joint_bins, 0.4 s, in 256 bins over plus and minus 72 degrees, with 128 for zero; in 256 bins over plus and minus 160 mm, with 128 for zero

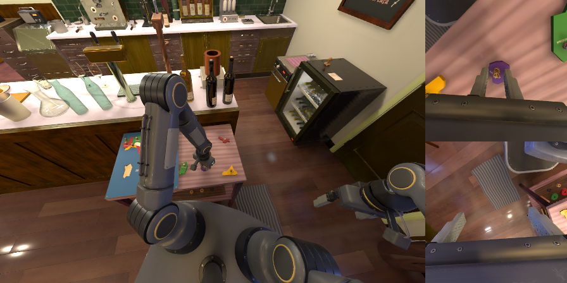R joints -5 -21 -16 127 -27 72 -2, 236 -330 287, 0 0 -100, 0 100 0, 110. L joints -15 48 -15 121 -33 17 18, 374 164 27, 0 0 -100, 32 95 0, 27. Torso joints 494. Base. Camera 42 20 766, 56 16 -81, 28 -96 0

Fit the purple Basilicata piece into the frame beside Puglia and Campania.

128 128 128 128 128 128 128 255 128 127 128 128 128 129 128 14 128 128 128 128
